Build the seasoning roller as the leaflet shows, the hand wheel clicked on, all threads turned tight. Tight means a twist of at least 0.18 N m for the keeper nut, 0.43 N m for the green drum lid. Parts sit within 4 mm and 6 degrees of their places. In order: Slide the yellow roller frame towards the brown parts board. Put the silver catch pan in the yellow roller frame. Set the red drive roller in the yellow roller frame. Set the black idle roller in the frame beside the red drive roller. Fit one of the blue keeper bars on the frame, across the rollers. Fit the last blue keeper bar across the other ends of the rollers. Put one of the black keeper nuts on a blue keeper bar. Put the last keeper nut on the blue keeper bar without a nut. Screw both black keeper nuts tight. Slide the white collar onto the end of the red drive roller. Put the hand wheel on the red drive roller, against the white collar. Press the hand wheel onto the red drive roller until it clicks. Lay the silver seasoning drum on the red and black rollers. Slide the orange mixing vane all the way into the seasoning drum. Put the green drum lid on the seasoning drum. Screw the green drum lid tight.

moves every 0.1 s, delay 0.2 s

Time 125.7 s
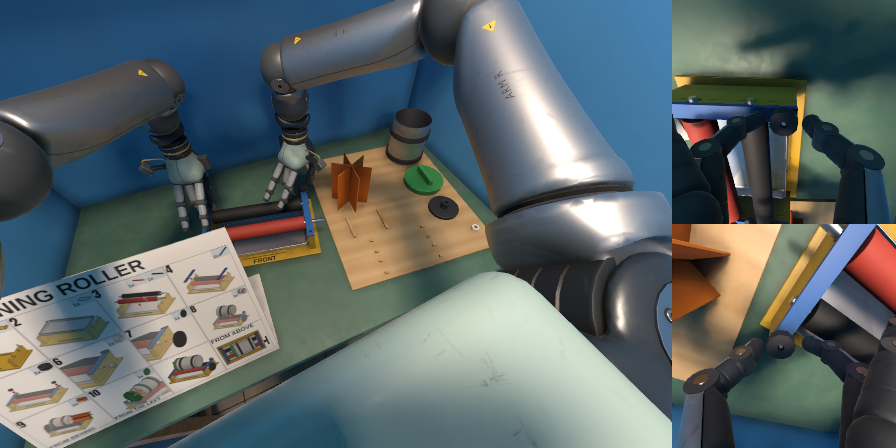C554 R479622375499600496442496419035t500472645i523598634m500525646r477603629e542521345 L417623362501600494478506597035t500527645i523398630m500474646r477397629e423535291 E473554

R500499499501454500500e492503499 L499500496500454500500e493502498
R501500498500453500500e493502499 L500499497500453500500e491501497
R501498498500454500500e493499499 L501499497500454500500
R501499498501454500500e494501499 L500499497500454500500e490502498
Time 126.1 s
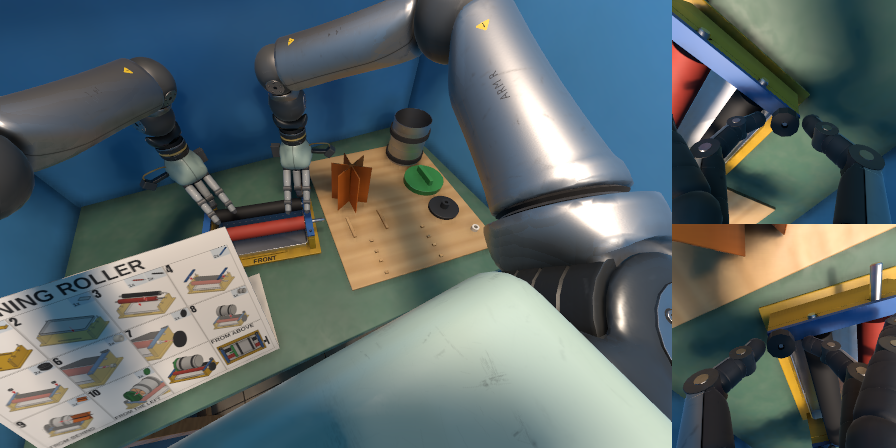C554 R479621375502600497509497400035t500472645i523596635m500525646r477603629e540521345 L417623361504600496420506559035t500527645i523398630m500474646r477397629e419535290 E473554

R501499498501460500500 L500500497500460500500
R501499498500468500500e496503500 L500499498500468500500e495501498
R500499499500479500500 L501499498500479500500
Re497506502
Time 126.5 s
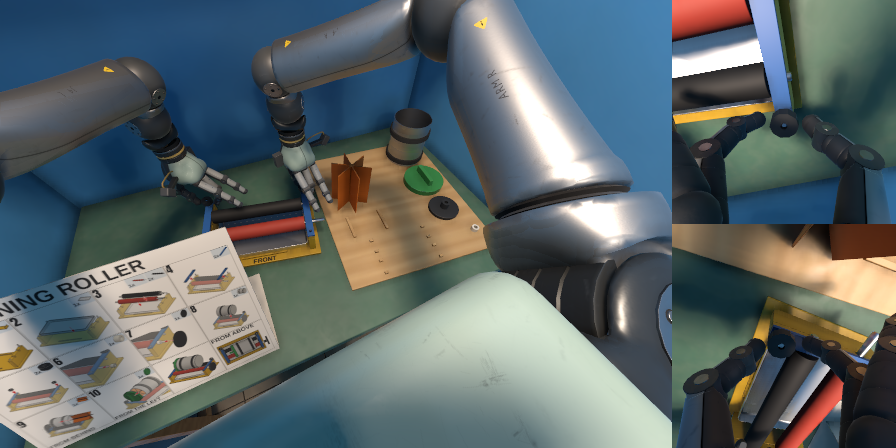C554 R480621375504600499568497427035t500472645i523596635m500525646r477603629e539520344 L417623361506600500400506497035t500527645i523398630m500474646r477397629e414535287 E473554

hold
R501499499500500500500
hold
R500499498
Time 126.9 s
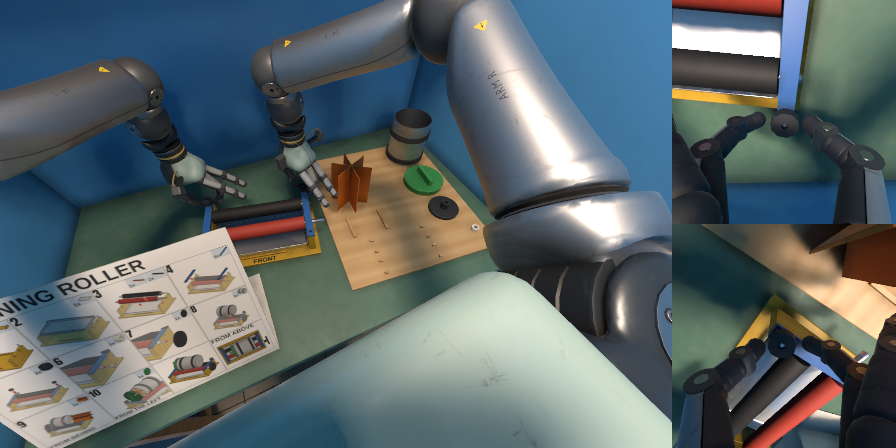C554 R480622375504600500581497441035t500472645i523596635m500525646r477603629e540521345 L417623361506600501402506479035t500527645i523398630m500474646r477397629e413535287 E473554

hold
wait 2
R500500499
hold
hold
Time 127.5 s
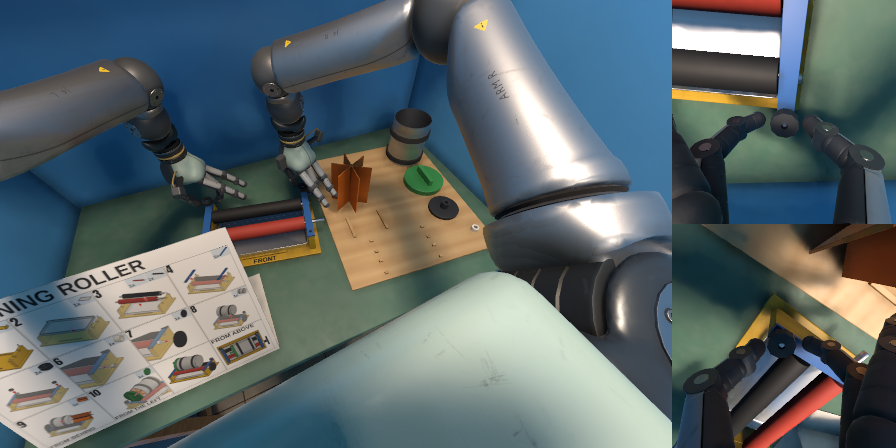C554 R480622375504600500581497441035t500472645i523596635m500525646r477603629e540521345 L417623361506600501402506479035t500527645i523398630m500474646r477397629e413535287 E473554

hold
Rt500504500i500507494m500497500 Lt500497500m500503500
Rt500505500m500496500 Lt500495500m500505500
Rt500505500m500496500
Rt500505500m500496500 Lt500495500m500505500
Rt500501500m500496500 Lt500495500m500504500
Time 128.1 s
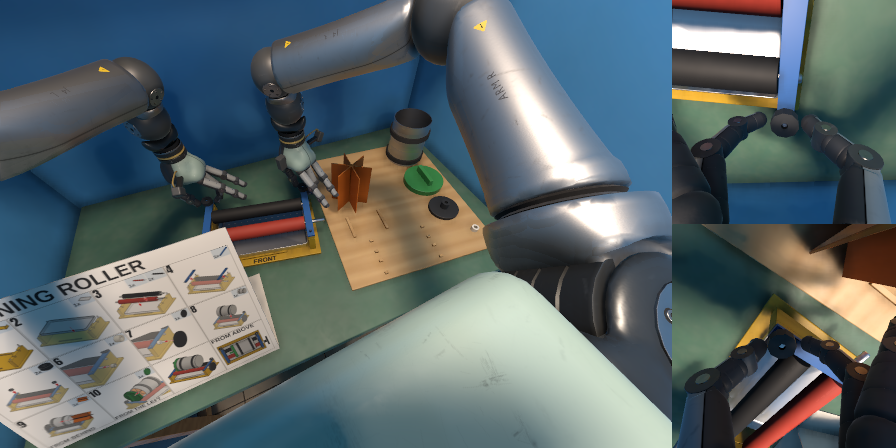C554 R480622375504600500581497441031t500475645i523599632m500523646r477603629e540521345 L417623361506600501402506479031t500525645i523398630m500476646r477397629e413535287 E473554

Rm500496500 Lt500501500m500504500
R501499498m500496500 Lt500499500m500501500
Rm500495500 Lt500495498i500501501m500508497r500502502
Rt500502500m500499500 Lt500489496i500506505m500514494r500506505
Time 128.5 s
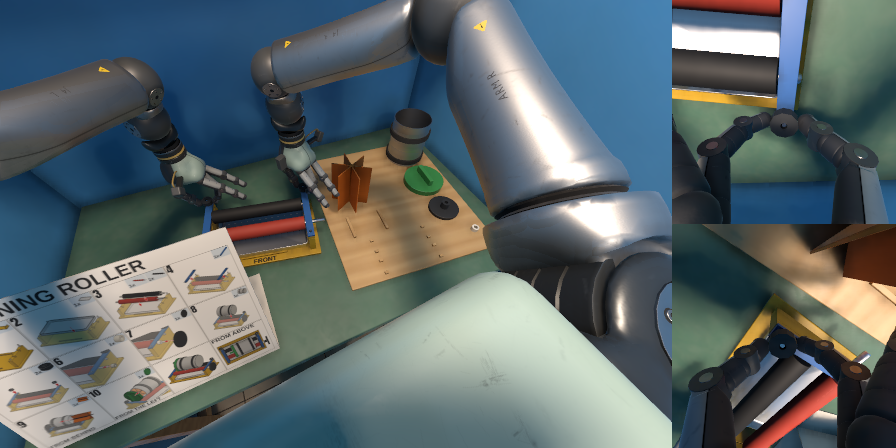C554 R480622375504600500581497441025t500476645i523601630m500519646r477603629e540521345 L417623361506600501402506479025t500523645i523398630m500480647r477397629e413535287 E473554

Rt500507498i500500499m500493497r500499501 Lt500486495m500518493
Rt500512496i500497503m500486494r500496504 Li500506505r500506505
Rt500515495i500494505m500482492r500492506 Li500506505r500506505
R500499499500506500500t500514495i500493505r500493506 L500499498501505500500i500507505r500506505
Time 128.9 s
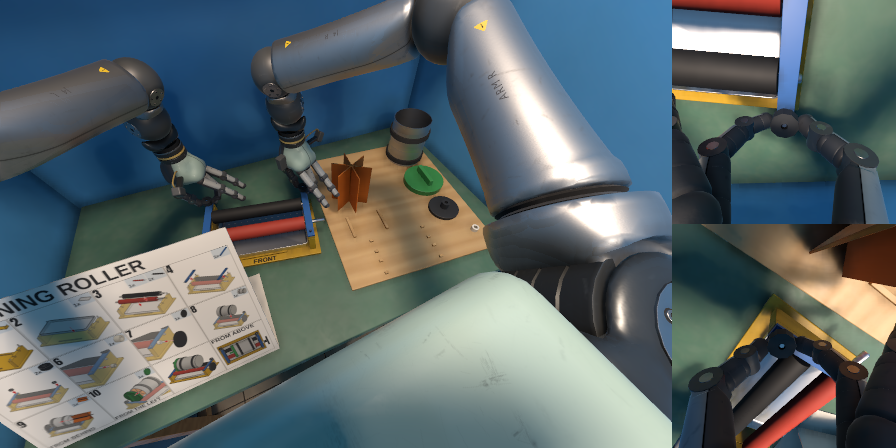C554 R480622375504600500581497441022t500477645i523600631m500517646r477602630e540521345 L417623361506600501402506479021t500521644i523403634m500482646r477402633e413535287 E473554

R501498499500516500500i500493505m500482493r500494505 L500498498501515500500i500507505r500507505
R501498499500528500500i500493505r500493505 L500498498500527500500r500507504
R500498499500538500500i500493504 L501499498500538500500i500505503m500518493r500505503
R500499499500544500500i500493504 L501499498500544500500r500506503
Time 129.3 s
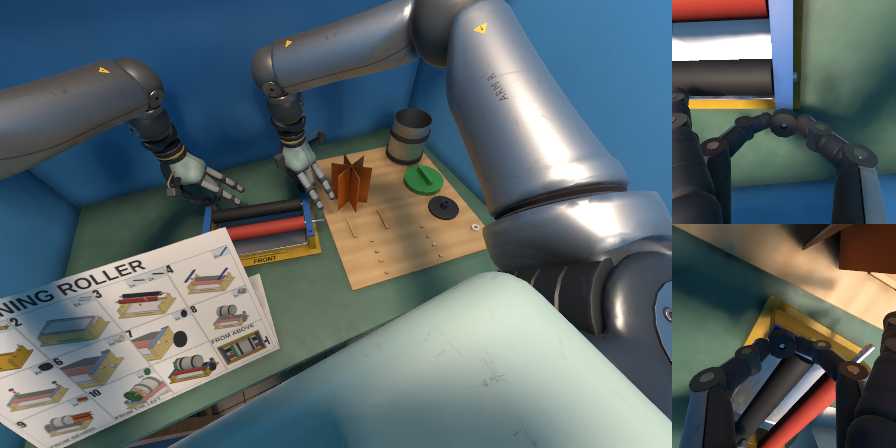C554 R480622375504600499574497433021t500478645i523593637m500516646r477596635e540522345 L417623361506600501401506490021t500521644i523409639m500482646r477408638e413534287 E473554

R500499498500546500500i500495503r500495503 L501498498500546500500i500503502r500506504
R501499498500547500500i500494503r500495503e500504501 L501499499500547500500i500503502r500506503
R501499498500546500500 L501499498500546500500e515502506
R501499498500546500500r500496502e500503501 L501498498501547500500i500501500r500501500e513506506
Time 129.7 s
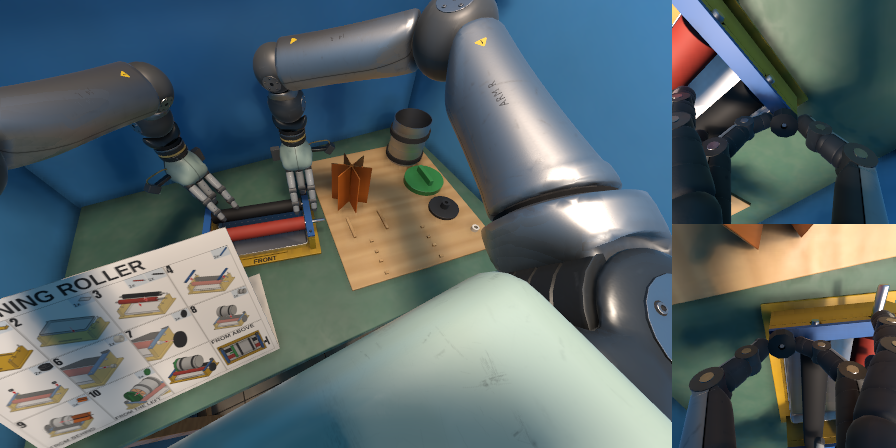C554 R479622375502600497511497401020t500478645i523585642m500516646r477588640e542527347 L417623361505600496418506557021t500521644i523414642m500482646r477416643e418531288 E473554

R501499499500547500500i500496501m500483493e501502501 L501499498500547500500r500502501e511507505
R501498498500546500500i500497501r500497501 L501498498500546500500e510503504
R501499498500547500500r500497501e502504501 L502498498500546500500i500503501r500503501e508503504
R501499498499547500500r500497501 L502499498500547500500e507504503
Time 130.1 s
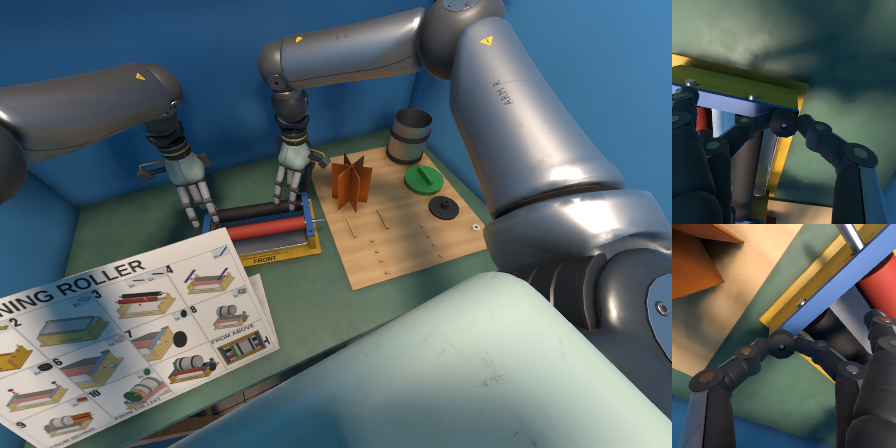C554 R479622375499600496452497412021t500478645i523580644m500516646r477583643e544527347 L417623361502600494467506594021t500521644i523416643m500482646r477419644e422531290 E473554

R501498498500546500500r500496502e503506502 L501499498500546500500i500505502e504502501
R501499498500546500500e502502501 L501498498501547500500i500504502e501500500
R501499497500547500500e502501500 L501498497500547500500e499502500
R501498497500546500500 L501499497500546500500e498503500
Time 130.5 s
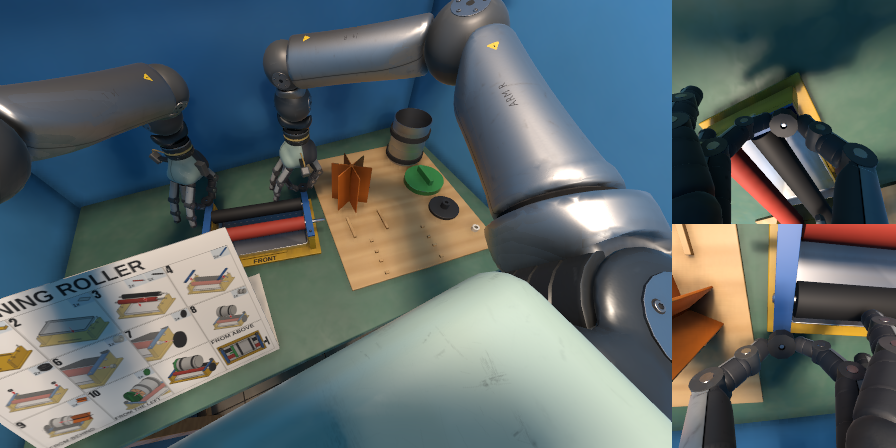C554 R479622376496600498404496473021t500478645i523578645m500516646r477579645e547529348 L417623361497600495544506590021t500520644i523420644m500482646r477422645e424530290 E473554

R501499497500547500500e501501500 L501499497500547500500e496501499
R501499497500546500500 L501498497500546500500e496498498
R500498497500546500500e498501500 L501498497500546500500e496498498
R500499497500540500500e497498499 L501498497500541500500
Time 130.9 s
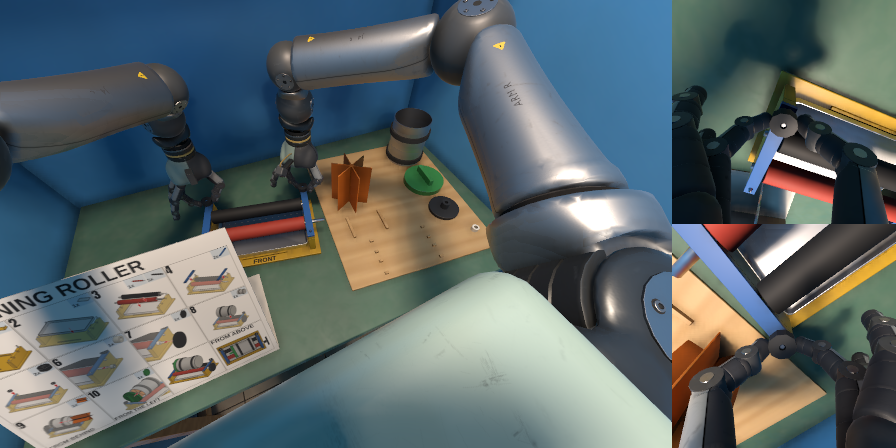C554 R480622376495600501409495541021t500478645i523578645m500517646r477578645e549529348 L417623361494600498591507541021t500520644i523422645m500482646r477422645e421529289 E473554

R500499497500532500500 L501498497500533499500
R500498497500521500500 L500498497500521499500
hold
hold
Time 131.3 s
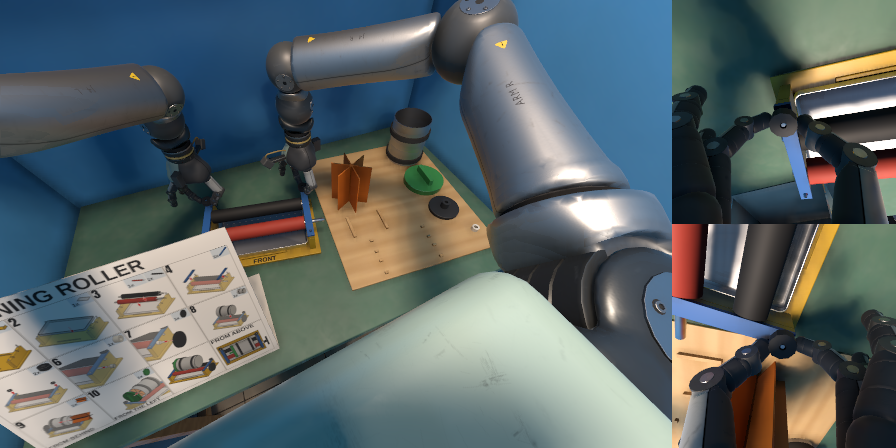C554 R480622376496600503444495583021t500479645i523578645m500517646r477577645e549528348 L417623361494600501599506487021t500520644i523422645m500482646r477422645e419526287 E473554

Lt500491497i500501500m500516494
R499498497500500500500 L500499498500500500500t500490496m500518493
Lt500489496
L501498497
hold
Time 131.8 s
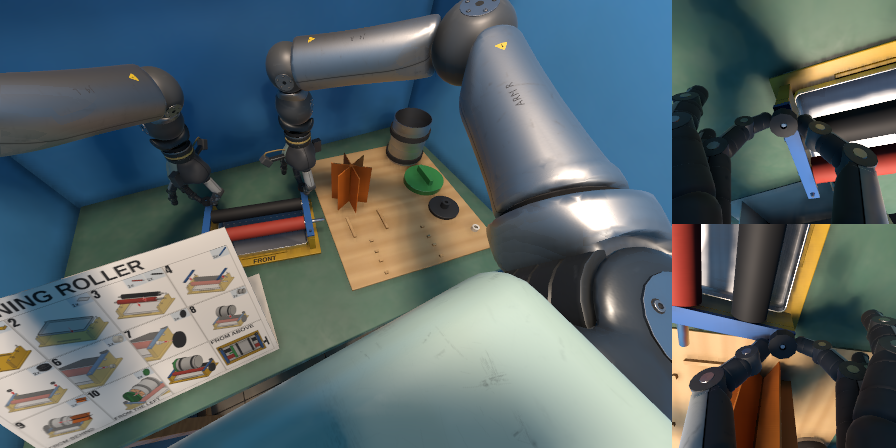C554 R480622376496600503448495585021t500479645i523578645m500517646r477577645e549529348 L417623361494600501598506483021t500520644i523423645m500482646r477422645e419525287 E473554

hold
Rt500506498m500490496 Lt500494498m500510497
Rt500499500m500499500 Lt500501500m500501500
Rm500501500 Lm500499500
R499499498t500499500 L500499498t500501500
Rt500499500 Lt500501500m500500499
Rt500498500m500500499 Lt500502500m500500499
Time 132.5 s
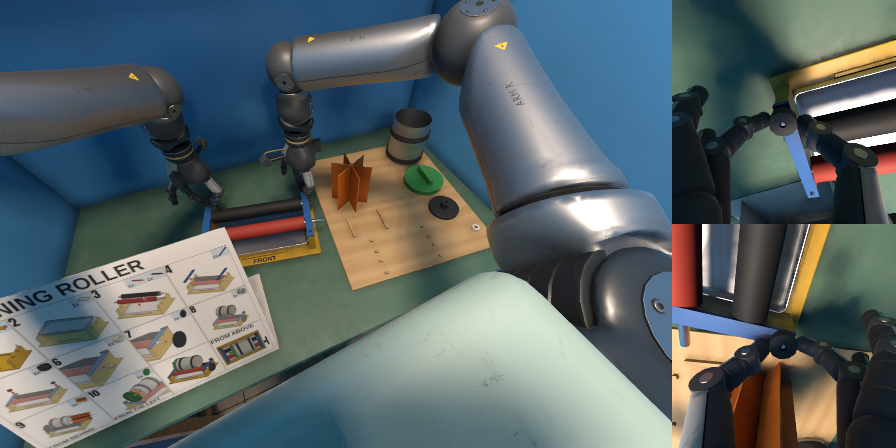C554 R480621376496600503448495585024t500478645i523578645m500519647r477577645e549529348 L417623361494600501598506483024t500521644i523423645m500480647r477422645e419525287 E473554

Rt500495500i500502499m500505500r500502499 Lt500505500m500496499
Rt500494500i500512494m500507500r500513493 Lt500504500
Rt500496500i500517491r500514492 Li500497499m500497500r500497499
Rt500499500i500514492m500503500r500514492 Lt500502500i500487493r500487493
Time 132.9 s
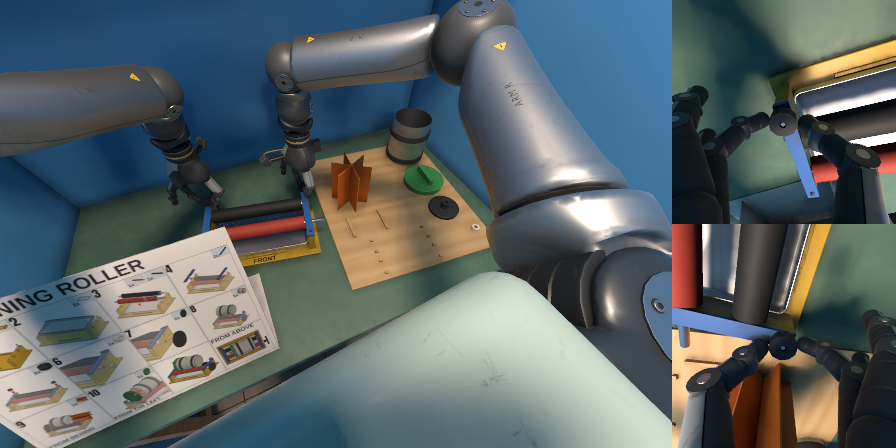C554 R480622376496600503448496585027t500476645i523578645m500520646r477578645e549529348 L417623361494600501598506483027t500523645i523423645m500478646r477422645e419525287 E473554

R500499499500494500500i500512491r500513491 L500499498501494500500i500486492m500499501r500483491
R499498499501483500500i500505496r500511491 L500499498501484500500i500486492r500484490
R499498498501472501500e496492498 L499499498500472500500i500488492r500488491
R499498498500462500500r500505496 L499499498500462500500i500490493r500493494
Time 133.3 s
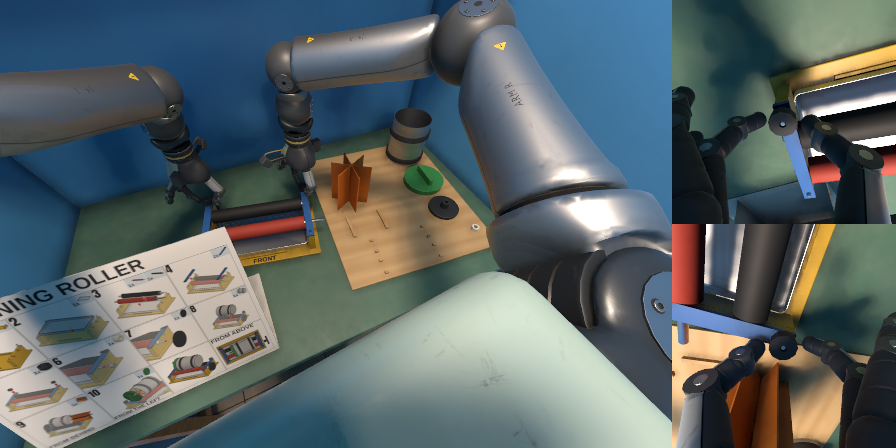C554 R480622376496600502442496581036t500472645i523595636m500526647r477596635e549529348 L417623361494600501599506489034t500526645i523412639m500475646r477408638e418525287 E473554

R500499499500456500500i500504497 L500499498500456500500t500501500i500492493r500492493
R500500499500454500500i500504496 L500500498500454500500
R500500499500455500500i500504496 L500500498500454500500i500497497r500496496
R500499498500454500500e488490496 L500499498500454500500r500497497e514514508
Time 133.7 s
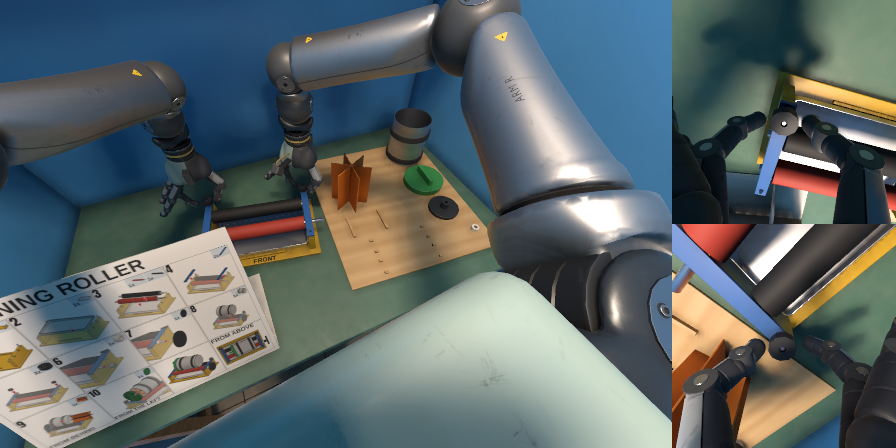C554 R479622376495600500407495535036t500472645i523599632m500526647r477603629e548526347 L417623361494600498589506546035t500527645i523400631m500475647r477401632e420530289 E473554

R499498498500453500500 L500499498500454500500e513509506
R499498498500453500500e489498498 L500499497500453500500r500497498e510506504
R500499498500454500500e491504500 L500500497500454500500i500499500e507505503
R500500498500454500500e491503500 L500500498500454500500e504504502
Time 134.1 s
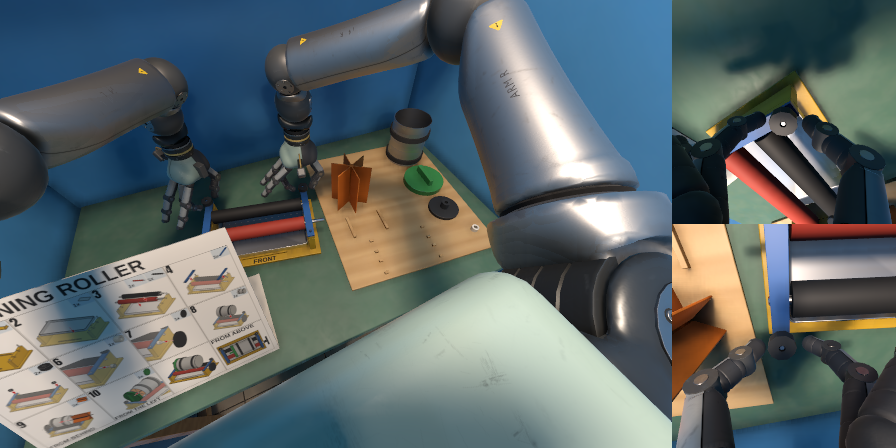C554 R479622376496600497406495466036t500472645i523602629m500526647r477603629e545521345 L417623361498600494538506592035t500527645i523398629m500475647r477400632e423534291 E473554

R500499498501453500500e490502499 L500499497500453500500e501504502
R500499497501454500500e491502499 L499499496500454500500e498504500
R500498498500454500500 L499499496500454500500e495504499
R500499498500454500500e490500499 L500499497500454500500e495503499
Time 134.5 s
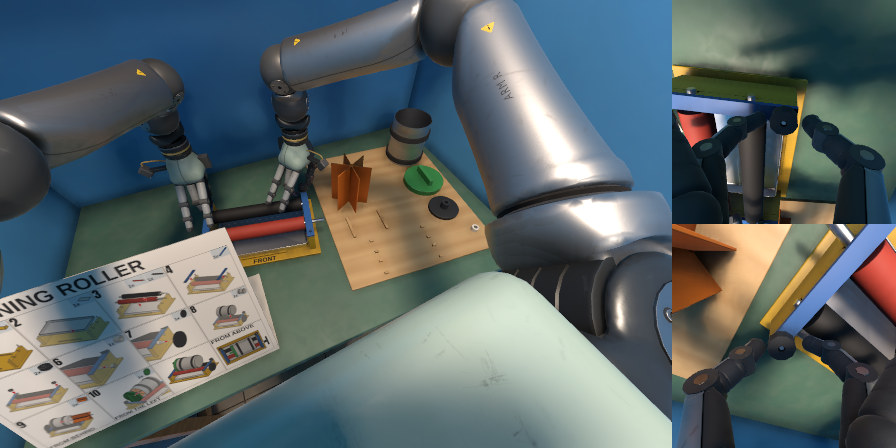C554 R479622375499600496450496414036t500472645i523602629m500526647r477603629e542522345 L417623361502600494469506595035t500527645i523397629m500475647r477398630e423535291 E473554

R500499498501453500500e492503500 L500500497500453500500e493502498
R501500498501453500500e493503500 L500500497500453500500
R501498499500454500500 L500499497500454500500e491503497
R501498498500455500500e494500499 L500499497500454500500e491500496
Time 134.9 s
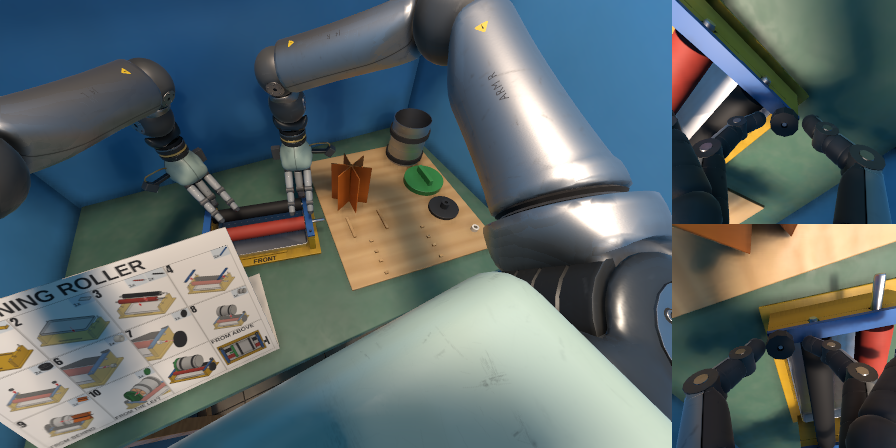C554 R479622375502600497517497402036t500472645i523602629m500526647r477603629e540521345 L417623361505600497415506552035t500527645i523397629m500475647r477398629e419535290 E473554

R501499498500459500500 L501499497500459500500
R501500498500467500500e497505501 L500499497500468500500e495502498
R500499499501480500500 L500499498500480500500
R501500499500491500500 L500499498500490500500
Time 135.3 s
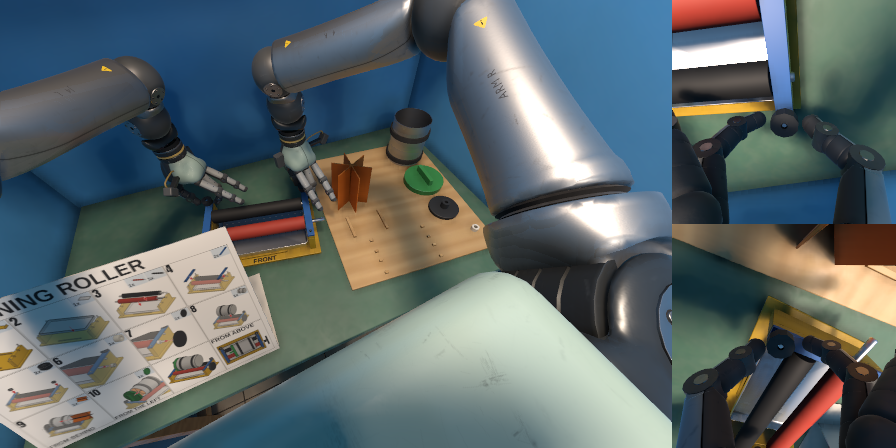C554 R480621375504600499572497431036t500472645i523602629m500526647r477603629e539520344 L417623361506600500401506492035t500527645i523397629m500475647r477398629e414535287 E473554

R500499499500498500500
hold
R500499498
Rt500503500m500497500 Lt500497500m500504500
